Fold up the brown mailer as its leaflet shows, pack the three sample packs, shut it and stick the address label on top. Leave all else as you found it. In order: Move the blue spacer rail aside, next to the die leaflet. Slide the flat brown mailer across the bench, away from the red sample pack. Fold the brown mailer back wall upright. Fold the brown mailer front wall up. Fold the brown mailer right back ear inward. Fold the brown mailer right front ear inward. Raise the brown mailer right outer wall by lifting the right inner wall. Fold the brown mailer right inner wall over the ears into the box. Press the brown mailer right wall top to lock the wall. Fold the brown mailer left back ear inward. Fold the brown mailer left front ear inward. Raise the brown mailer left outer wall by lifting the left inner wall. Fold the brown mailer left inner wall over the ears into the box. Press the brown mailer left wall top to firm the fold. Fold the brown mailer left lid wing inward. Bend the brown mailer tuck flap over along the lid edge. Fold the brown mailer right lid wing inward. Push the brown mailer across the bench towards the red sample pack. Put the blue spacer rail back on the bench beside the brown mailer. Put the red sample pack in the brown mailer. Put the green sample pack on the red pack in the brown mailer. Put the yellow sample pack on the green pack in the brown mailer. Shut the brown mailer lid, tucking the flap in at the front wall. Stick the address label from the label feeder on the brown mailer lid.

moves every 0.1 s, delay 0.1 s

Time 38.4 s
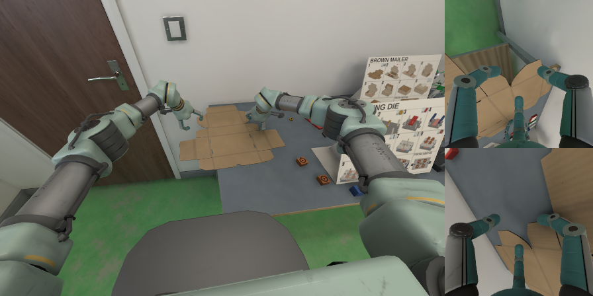C547 R549630419508584554430543444072t500456647i537522646m462522646e580561329 L463624409520587546446471579071t500544647i538479647m462478647e427567316 E492548

R498501494499489502500 L509515484500498500500
R499501494499488502500 L509513489
R500501494499488502500i507509501 L508508491
R500501493499489502500 L509503490
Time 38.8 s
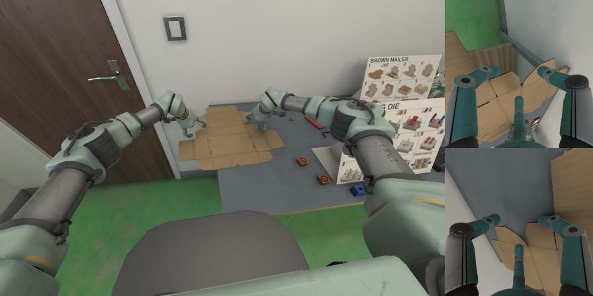C547 R548630418500584553437541435072t500456647i536526646m462522646e584562327 L467630403518587546444470577071t500544647i538479647m462478647e423571314 E492548

R499501485499491503500 L506500486500502500500
R498501477498493503500i508507501 L501499483500503499500
R497501470498494504500i508506501 L497499480500504499500i500499500
R497501467497494504500 L497499478499505499500
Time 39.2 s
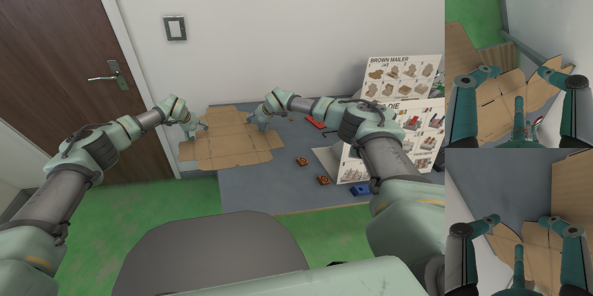C548 R548630414491585552443539427072t500456647i536527647m462522646e590562325 L469631400519587546445470578071t500544647i538479647m462478647e420572313 E492548

R499502463497493503500i508505501 L500499472499505499500
R501502459498492502500i508504501 L503498466499505499500
R503502456498491502500i508503501 L505499461500505499500
R504502455498491502500i509503501e529497482 L506498459500505499500
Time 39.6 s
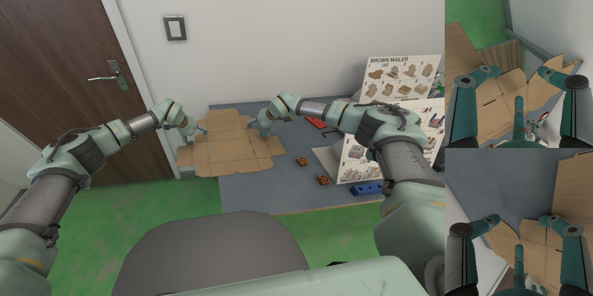C547 R547630403484586549448535422072t500456647i537525647m462522646e599561320 L469632391522587544449472581071t500544647i538478647m462478647e412573310 E492548

R504502455498491502500i509503501 L506499458499505499500
R505501455498491502500i508504500 L506499458499504499500
R505502455497490502500i507504500 L505499458499504499500
R505501455497490502500i507505500 L505499458499504499500
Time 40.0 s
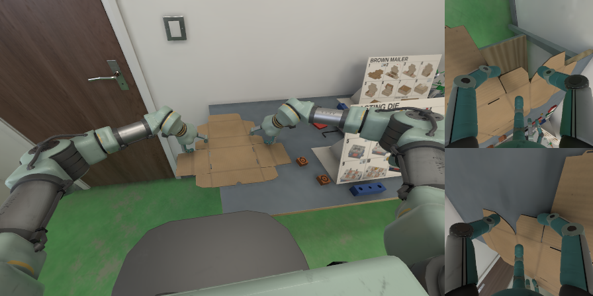C547 R548630389478586546456533417072t500456647i539522647m462522646e609560314 L471631378526587543454472584071t500544647i538478647m462478647e403574306 E492548

R504501454498490502500 L506499458499505499500
R504501454498491502500 L506499458499505499500
R505501454498491502500i505506500 L506499458499505499500
R505501457498491502500 L506499460499504499500
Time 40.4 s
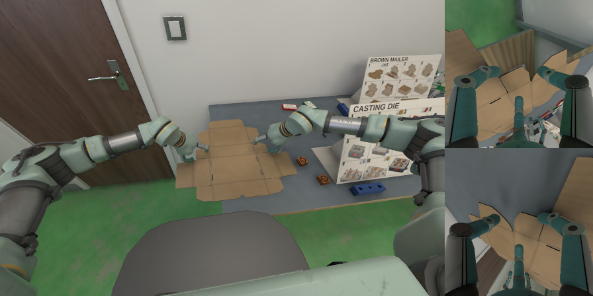C547 R549630375471586541465531412073t500456647i540521647m462522646e618559306 L473631364529587541458473586071t500544647i538478647m462478647e397575301 E492548

R503501469 L504499472
R501501482499496501500i505506500 L502499485
Ri504506500 L500499495500501500500
hold
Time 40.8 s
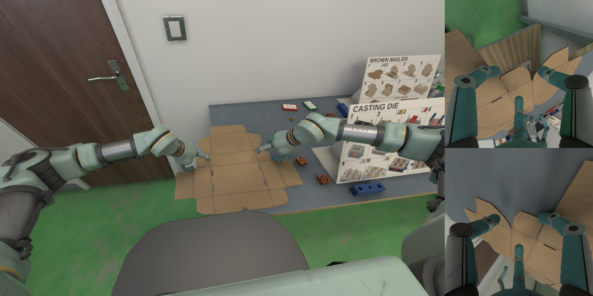C547 R550630365467586538471529409073t500456647i540522647m462522646e624560300 L474631354531587539460474588071t500544647i538478647m462478647e394576299 E492548

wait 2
Ri503506501
hold
L500499500
hold
Ri503506501 L500499500
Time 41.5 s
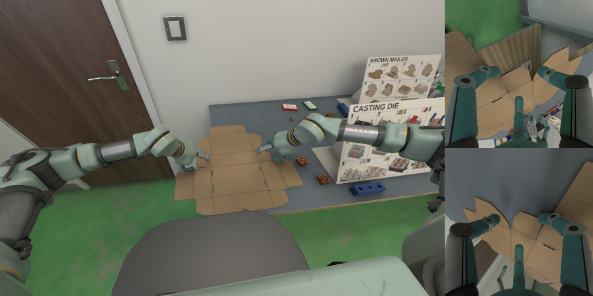C547 R551630364466586537472528408072t500456647i539522646m462522646e624559300 L474631354531587539461474588071t500544647i538478647m462478647e394576299 E492548

Ri502506501
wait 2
L499498500
R498501499
R497501500 L498498501 B498499500
R496501501 L497499501 B497498500
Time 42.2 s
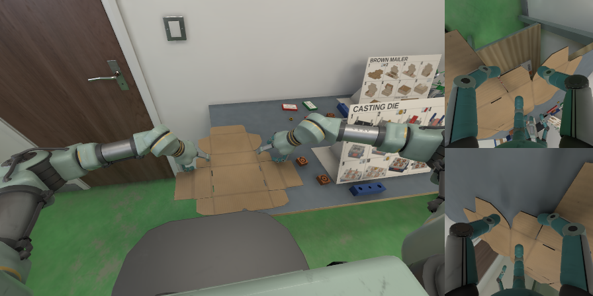C547 R551630364466587537472528408072t500456647i539522647m462522646e624559300 L474631354531587539461474588071t500544647i538478647m462478647e394576299 E492548

R495500501e494498507 L496499502 B497497500
R495500502 L495499503 B496497500
R494500504 L494499504 B495496500
R493501504i502505500 L493499504 B494496500
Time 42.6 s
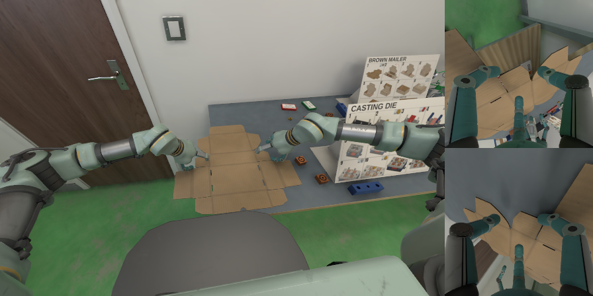C547 R550630365466587537472528408072t500456647i538523647m462522646e623559301 L473632355531587539461474588071t500544647i538478647m462478647e393576299 E492548

R492501504i502504500 L493499505 B494495500
R491501505 L492499507 B493494500
R490500506 L491499508 B492494500
R490500507 L491498508 B492494500
